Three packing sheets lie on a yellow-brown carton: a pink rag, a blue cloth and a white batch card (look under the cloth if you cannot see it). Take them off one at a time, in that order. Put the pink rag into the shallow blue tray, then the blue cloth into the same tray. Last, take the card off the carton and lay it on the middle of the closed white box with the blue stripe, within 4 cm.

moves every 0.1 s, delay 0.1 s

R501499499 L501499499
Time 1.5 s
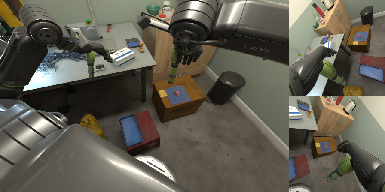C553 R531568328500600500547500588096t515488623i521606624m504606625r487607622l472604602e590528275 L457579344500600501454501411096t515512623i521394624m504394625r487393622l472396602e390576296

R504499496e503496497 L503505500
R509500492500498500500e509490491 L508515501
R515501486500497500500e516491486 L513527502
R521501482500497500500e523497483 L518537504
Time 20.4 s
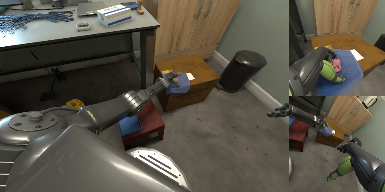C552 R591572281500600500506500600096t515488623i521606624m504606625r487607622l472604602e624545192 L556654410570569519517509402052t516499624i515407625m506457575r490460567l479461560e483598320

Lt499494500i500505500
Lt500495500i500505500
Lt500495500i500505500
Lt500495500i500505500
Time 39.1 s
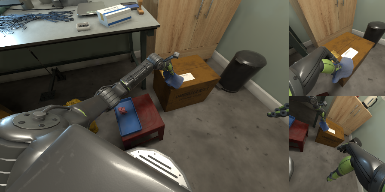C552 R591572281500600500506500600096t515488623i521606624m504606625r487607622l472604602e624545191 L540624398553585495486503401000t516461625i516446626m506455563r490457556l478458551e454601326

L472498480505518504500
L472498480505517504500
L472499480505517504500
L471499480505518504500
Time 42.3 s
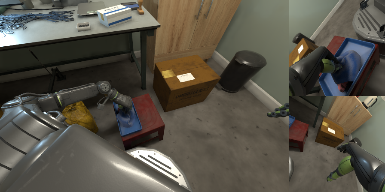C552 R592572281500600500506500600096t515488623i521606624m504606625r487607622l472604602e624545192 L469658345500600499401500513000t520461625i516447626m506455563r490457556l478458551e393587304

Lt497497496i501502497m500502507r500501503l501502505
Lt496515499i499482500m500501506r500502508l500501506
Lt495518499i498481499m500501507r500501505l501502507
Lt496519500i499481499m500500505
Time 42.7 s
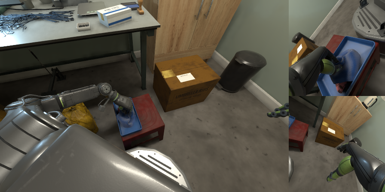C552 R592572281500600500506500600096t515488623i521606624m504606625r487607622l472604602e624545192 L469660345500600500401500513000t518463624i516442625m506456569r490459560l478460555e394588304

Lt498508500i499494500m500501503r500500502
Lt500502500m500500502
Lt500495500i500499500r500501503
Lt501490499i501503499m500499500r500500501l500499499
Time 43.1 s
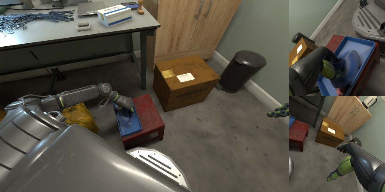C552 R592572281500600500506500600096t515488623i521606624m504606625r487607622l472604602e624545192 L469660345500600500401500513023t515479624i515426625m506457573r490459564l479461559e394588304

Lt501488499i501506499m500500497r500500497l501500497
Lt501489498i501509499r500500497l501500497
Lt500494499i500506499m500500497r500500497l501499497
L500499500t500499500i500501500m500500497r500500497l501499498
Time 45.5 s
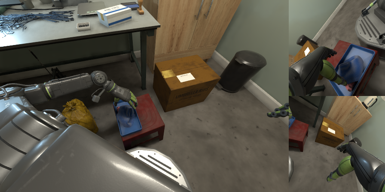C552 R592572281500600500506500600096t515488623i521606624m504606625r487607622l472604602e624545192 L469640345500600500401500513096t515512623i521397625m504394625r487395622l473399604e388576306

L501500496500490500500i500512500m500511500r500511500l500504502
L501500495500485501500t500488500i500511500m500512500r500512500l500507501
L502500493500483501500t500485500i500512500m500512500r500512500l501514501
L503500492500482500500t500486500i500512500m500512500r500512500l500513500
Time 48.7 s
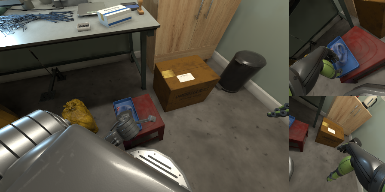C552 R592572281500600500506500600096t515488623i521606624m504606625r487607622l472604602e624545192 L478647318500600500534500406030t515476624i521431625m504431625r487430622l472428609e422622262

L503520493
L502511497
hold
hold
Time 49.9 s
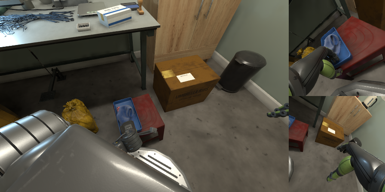C552 R592572281500600500506500600096t515488623i521606624m504606625r487607622l472604602e624545192 L479664313500600500536500407030t515476624i521431625m504431625r487430622l472428609e421621253

hold
L500501501
Lt500496500i500503500m500505500r500505500l500505500
hold
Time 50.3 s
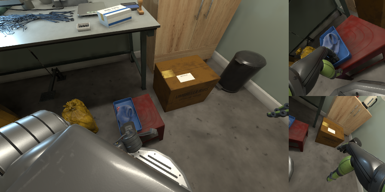C552 R592572281500600500506500600096t515488623i521606624m504606625r487607622l472604602e624545192 L479666313500600500536500407029t515476624i521431625m504431625r487431622l472428609e421621253

Lt500496500m500505500r500505500l500505500
Lt500496500i500503500m500505500r500505500l500505500
Lm500505500r500505500l500505500
Lt500497501i500503501m500505500r500506500l501505500
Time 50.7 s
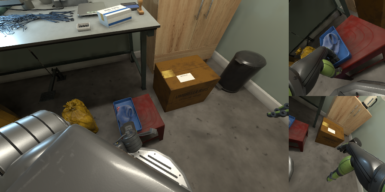C552 R592572281500600500506500600096t515488623i521606624m504606625r487607622l472604602e624545192 L480666313501600500536500407019t515470624i521435625m504438625r487438622l472435609e421621253

Lt500497501i500503501m500505500r500506500l501505500
Lt500496500i500504500m500505500r500506500l500505500
Lt500494500i500506500m500506500r500506500l500505500
Lt500493500i500506500m500506500r500505500l500505500
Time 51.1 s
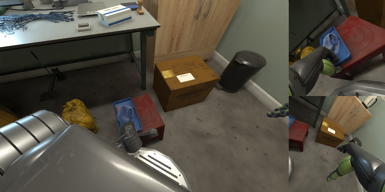C552 R592572281500600500506500600096t515488623i521606624m504606625r487607622l472604602e624545192 L480666313501600500536500407009t515466625i521439626m504444626r487445622l472442609e421621253

Lt500494500i500506500l500505500
Lt500499499i500507499m500501499l500503500
Lt500490497i500504498m500503498r501503499l500505500
Lt502476490i499510495m501507496r501505498
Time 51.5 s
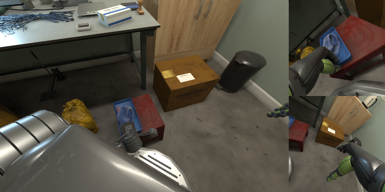C552 R592572281500600500506500600096t515488623i521606624m504606625r487607622l472604602e624545192 L480665313500600500536500407001t515463625i521447625m504447626r487448622l472447609e421621253

Lt505463482i499515492m501511495r501506497
Lt505461479i499518491m501512494r501506497l501502499
Lt504463479i498520490
Lr501503498
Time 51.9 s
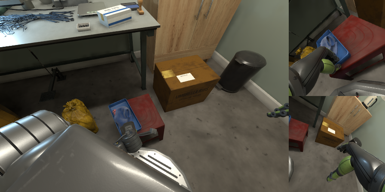C552 R592572281500600500506500600096t515488623i521606624m504606625r487607622l472604602e624545192 L480666313500600500536500407000t516459624i521446625m504448625r488450621l473451609e421621253

hold
Lt503464480r500503499
hold
L500499500500500501500
L500493500504500502500e499500502
L501487500508500503500
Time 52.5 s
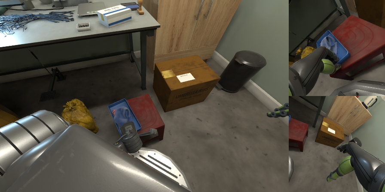C552 R592572281500600500506500600096t515488623i521606624m504606625r487607622l472604602e624545192 L479665313499600501536501407000t517459624i522446625m504448625r487450621l473451608e421621253

L501480499512500505500
L502476499514500505500
L505474502513503505500
L509474506510507504500t502465480i497523488m501512493r501504498l501501500
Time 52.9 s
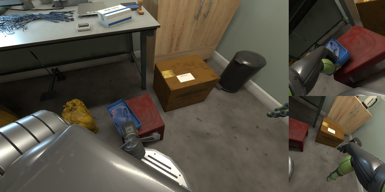C552 R592572281500600500506500600096t515488623i521606624m504606625r487607622l472604602e624545192 L480656313493598519534520408000t517458624i522445626m504449626r487451621l473451609e421621252

L513475512506512502500
L517476516502516500500e496502524
L519476518501518500500e497503529
L520476519500519500500t500467481r500502499
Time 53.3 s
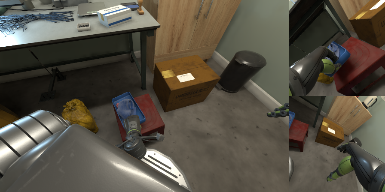C552 R592572281500600500506500600096t515488623i521606624m504606625r487607622l472604602e624545192 L487645319495596527515527405000t518457624i522444626m508448626r488452621l473451609e421622258

L520476519500519500500
L520476519501518500500
L521478519501518500500
L523480521500517500500
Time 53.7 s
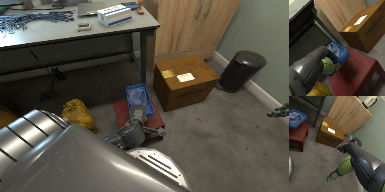C552 R592572281500600500506500600096t515488623i521606624m504606625r487607622l472604602e624545192 L496635327502596527489527404000t518457624i522444626m508448626r487452621l473451609e422623270

L526484524499513503500e522502537
L530488526499509507500t499467481m497513492e536503539
L533490527498507508500e543502536
L533492527498506508500e543498533
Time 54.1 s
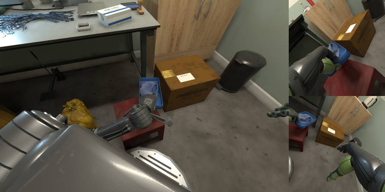C552 R592572281500600500506500600096t515488623i521606624m504606625r487607622l472604602e624545192 L507629337500597525470524408000t518457624i521444626m504449625r487451621l473451609e431623286

L533492528499506508500i498525487m503511494r501503499
L534492528499507508500
L534492528498507508500
L533492528498506508500t499468482m499513493
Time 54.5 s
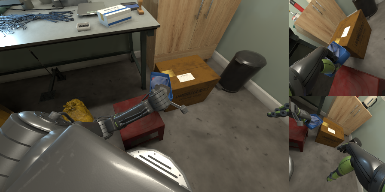C552 R591572281500600500506500600096t515488623i521606624m504606625r487607622l472604602e624545192 L521626349490597522459516410000t518457624i521444626m507448626r488451621l473451609e449621300

L533492528499506508500
L533493528499507508500
L533493528499507508500
L533492528499506508500t498467482m497514491
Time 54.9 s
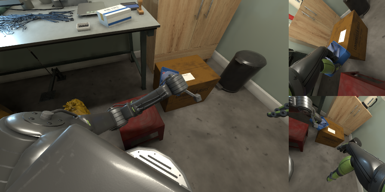C552 R591572281500600500506500600096t515488623i521606624m504606625r487607622l472604602e624545192 L535623361479596519449506414000t518458624i521444625m508448626r488451621l473451609e466614310

L533492528499506508500
L533493528499507508500
L534493527499507508500l501501499e531462519
L533493526500506507500e527455521
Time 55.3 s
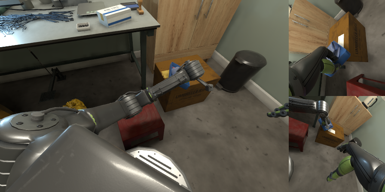C552 R591572281500600500506500600096t515488623i521606624m504606625r487607622l472604602e624545192 L549620373468593519441496419000t518458624i521445625m507449626r488451621l473451609e481601318

L525494522500505505500e521460516
L516495515500504503500t497467482l502500500e515471510
L508498508e508485505
L502499503501500500500
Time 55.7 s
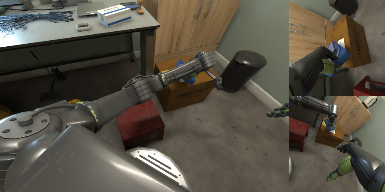C552 R591572281500600500506500600096t515488623i521606624m504606625r487607622l472604602e624545192 L558618382462590519436490424000t517458624i521445625m507449626r488451621l474451608e491584325

hold
L499499500501500499500
hold
hold
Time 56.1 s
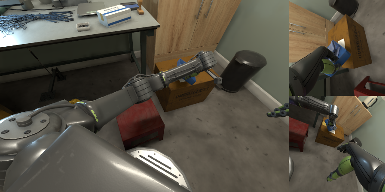C552 R591572281500600500506500600096t515488623i521606624m504606625r487607622l472604602e624545192 L559618382462591520436490423000t517458624i521445625m507449626r488451621l475451609e492583326

hold
L505502501
L511507503501499500500e511488499
L518511504e518481497
L519513506501499499500t496468482m498515490e523480492
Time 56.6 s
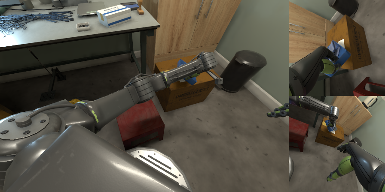C552 R591572281500600500506500600096t515488623i521606624m504606625r487607622l472604602e624545192 L561620383462590520437490423000t517458624i521445625m507449626r488451621l475451609e494581325

L513512503e517487492
L505510501m499514491e507496495
L501510500m500512493e502501498
L500511500501500499500e501501499
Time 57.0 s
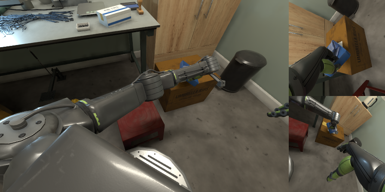C552 R591572281500600500506500600096t515488623i521606624m504606625r487607622l472604602e624545192 L566626384462590519438491422000t516458624i520445625m504449625r488451622l475451609e501575323

L500508500t498468483m503509495l500500499
L500504500
L499502500
L499500500i499525487m501513493l499499500
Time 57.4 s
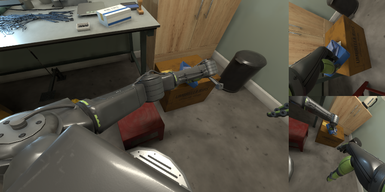C552 R591572281500600500506500600096t515488623i521606624m504606625r487607622l472604602e624545192 L567630384463591520438491422000t516458624i520445625m504448626r488451622l474451608e502575322

hold
Lm501512493l499498501
Lt498468483m503509495
hold
L499498500
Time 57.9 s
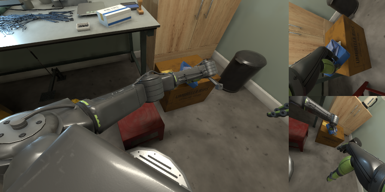C552 R591572281500600500506500600096t515488623i521606624m504606625r487607622l472604602e624545192 L567630384463591520438492422000t516458624i520445625m502449625r488451622l473449609e502575322

L499497500
Lt497469483m503510494
hold
hold
L499499499m501513492
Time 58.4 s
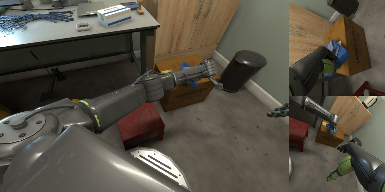C552 R591572281500600500506500600096t515488623i521606624m504606625r487607622l472604602e624545192 L567630384463591520438492422000t516458624i520445625m504448626r488451622l473449609e501575322

L498499498e497498505
L497499498
L497498499m502511493
L497499499
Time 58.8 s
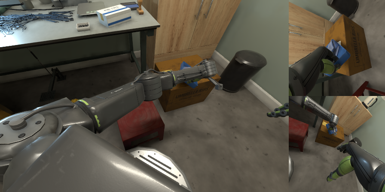C552 R591572281500600500506500600096t515488623i521606624m504606625r487607622l472604602e624545192 L566629384463591520438492422000t516458624i520445625m503449625r488451622l473449609e500575324

L498499499e497498503
L498499498e497497504
L498498498e496497504
L497498499e496498504
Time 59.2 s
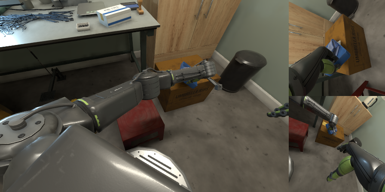C552 R591572281500600500506500600096t515488623i521606624m504606625r487607622l472604602e624545192 L565630383463591520438492422000t516458624i520445625m504448625r488451622l473449609e498575325

L497498499e497498504
L498499498t496469484m501513493e497498503
L497499499500500500500e497498503
L497499499e497498503
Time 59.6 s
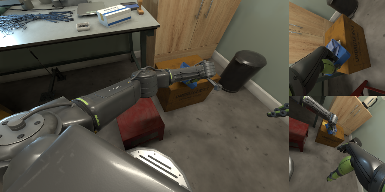C552 R591572281500600500506500600096t515488623i521606624m504606625r487607622l472604602e624545192 L565630383463591520438492422000t516458624i520445625m504448625r488451622l473449609e497574327

L497498499e497498503
L498498498e497497503
L498499498e497497503
L497499499e497496504
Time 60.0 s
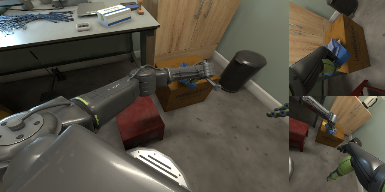C552 R591572281500600500506500600096t515488623i521606624m504606625r487607622l472604602e624545192 L564630382463591520438491422000t515458624i520445625m505448626r488451622l473449609e495573328

L497498499
L498498499
L498499498e498497502
L497499498
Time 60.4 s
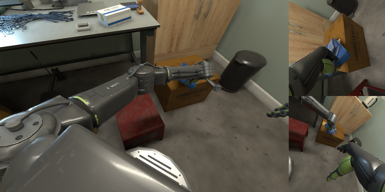C552 R591572281500600500506500600096t515488623i521606624m504606625r487607622l472604602e624545192 L563630382463591520438491422000t515458624i520445625m505448626r488450622l473449609e494572329

L497498499
L497499499
L497499499
L498499498
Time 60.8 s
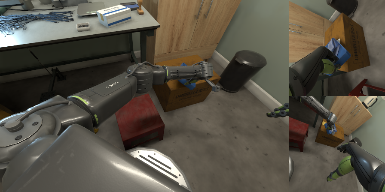C552 R591572281500600500506500600096t515488623i521606624m504606625r487607622l472604602e624545192 L562630381463591520438491422000t515458624i520445625m505448626r488450622l473449609e492572330

L498499498
L497499498
L496498498
L496498498
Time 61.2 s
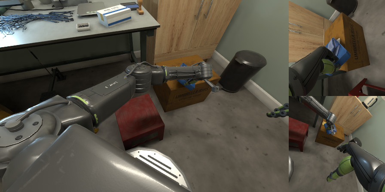C552 R591572281500600500506500600096t515488623i521606624m504606625r487607622l472604602e624545192 L561630381463591520438491422000t515458624i520445625m505448626r488450622l473449609e491572331

L495499498
L494499497
L494498496
L493498496
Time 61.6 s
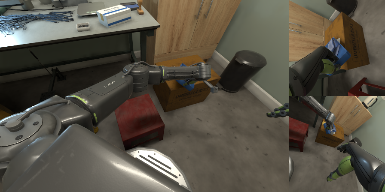C552 R591572281500600500506500600096t515488623i521606624m504606625r487607622l472604602e624545192 L559630380463591520438491422000t515458624i520446625m505448626r488450622l473449609e488573332

L492499495
L491499495
L491498495
L491498494
